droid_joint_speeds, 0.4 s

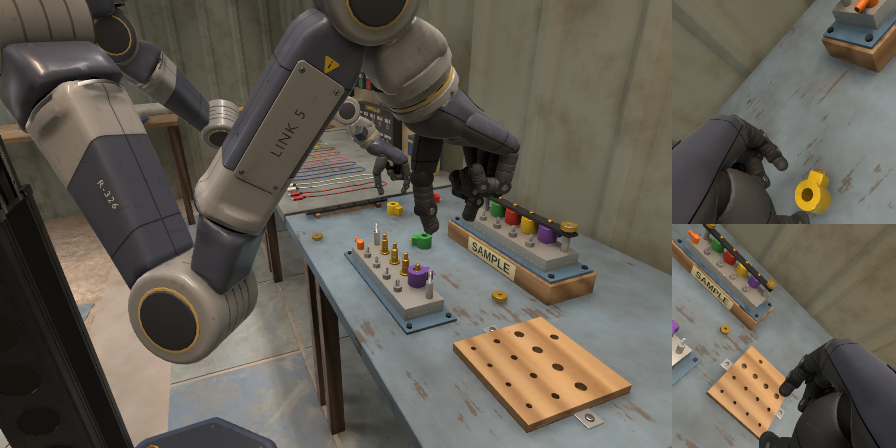R joints 48 37 -18 108 36 -109 -18, 439 -354 252, 0 0 -100, 99 17 0, 22, tips 15 21 124, 15 73 125, 7 44 74, -10 40 66, -21 39 59. L joints 29 50 -54 54 42 -53 -6, 650 213 69, 0 0 -100, -96 28 0, 27, tips 15 -18 125, 15 -76 125, 7 -44 74, -10 -40 66, -22 -39 59. Torso joints 635. Base. Camera 204 -688 425, 28 87 -41, 94 -33 -5

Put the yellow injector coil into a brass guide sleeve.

[0.00, 0.00, 0.00, 0.00, 0.00, 0.00, 0.00, 0.77, 0.000, 0.000, 0.000, 0.000, 0.000, 0.000, 0.000, 0.000, 0.000, 0.000, 0.000, 0.000, 0.000, 0.000, 0.000, -0.02, -0.01, 0.00, -0.05, 0.00, 0.04, -0.02, 0.72, 0.000, 0.000, 0.000, 0.000, 0.000, 0.000, 0.000, 0.000, 0.000, 0.000, 0.000, 0.000, 0.000, 0.000, 0.000, 0.000, 0.000, 0.000, 0.000]
